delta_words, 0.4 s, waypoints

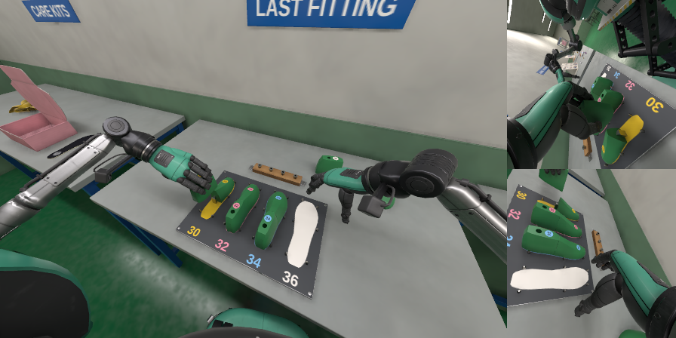R 190 380 260, 0 100 1, -57 0 82, 96, tips 15 -9 124, 21 103 125, 4 103 125, -13 103 122, -28 102 103. L -159 362 305, 43 89 17, -77 25 59, 34, tips 15 -21 124, 21 -69 125, 4 -70 125, -12 -68 122, -27 -72 109. Base. Camera 1355, -1 69 72, 100 1 0

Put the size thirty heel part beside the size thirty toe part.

R right 0t500500500i500500500m500500500r500500500l500500500 L left 5 down 44 near 3 tipaway 1 ccw 1 tipleft 1 close 15t500470491i499516495m501508497r500505499l500500500 B500500500
